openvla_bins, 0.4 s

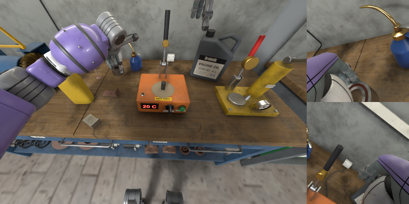R 126 -227 277, 0 63 78, 5 -78 63, 96, tips 15 -12 123, 21 106 124, 4 106 125, -13 107 122. L -183 -176 533, -1 63 78, 61 62 -50, 53, tips 16 -13 125, 21 -81 125, 4 -82 125, -13 -74 121. Camera 1165, 0 -63 -78

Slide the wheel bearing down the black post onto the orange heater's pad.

128 128 128 128 128 128 255 128 128 128 128 128 128 128 128 128 128 128 128 153 131 85 129 152 157 102 127 127 128 128 128 128 128 128 128 128 128 128
